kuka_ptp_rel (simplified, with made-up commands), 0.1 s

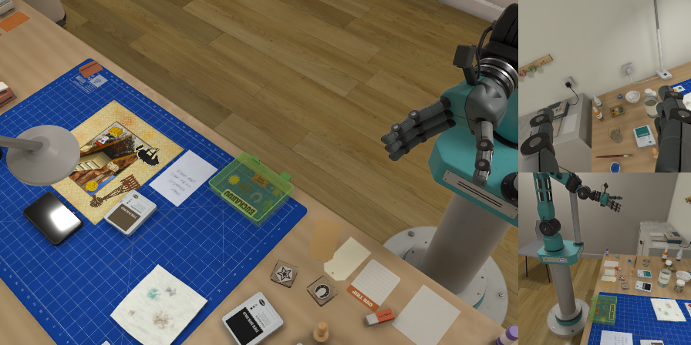R joints -82 -3 130 -7 -23 105, 51 499 515, 1 97 -24, 94 -9 -32, 106, tips 0 -64 122, 19 62 123, 0 62 123, -19 62 123. Camera -50 916 1020, 42 -42 -81, -76 -65 -6

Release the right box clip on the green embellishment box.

; hold
